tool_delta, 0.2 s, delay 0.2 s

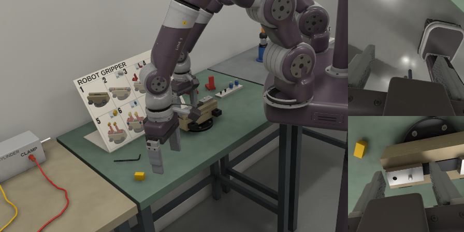R -30 665 1290, 0 100 -1, 76 0 65, 72. L -83 557 811, 0 100 0, 43 0 90, 94. Base. Camera 764, -6 47 88, 99 12 0

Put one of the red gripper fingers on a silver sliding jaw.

R505509468500500494464 L501500500 B500500500
